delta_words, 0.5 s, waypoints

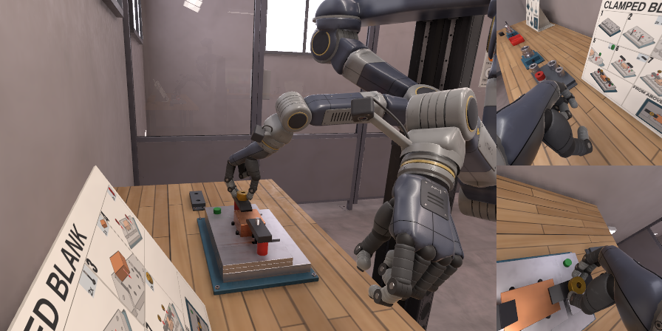R -7 281 757, -1 100 0, -85 0 52, 24, tips 15 26 124, 24 63 125, 6 66 125, -10 43 56, -22 42 51. L 139 226 320, -42 91 4, 9 0 100, 22, tips 17 -21 106, 17 -72 108, 6 -44 74, -10 -41 66, -21 -39 59. Base. Camera 1212, 1 27 96, 100 -3 0

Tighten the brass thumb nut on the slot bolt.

R right 1 away 1 ccw 2 open 5t500497500i500503500m500503500r500500500l501499501 L away 1 tipright 1 open 1t500500500i500500500r500500500l500499499 B500500500
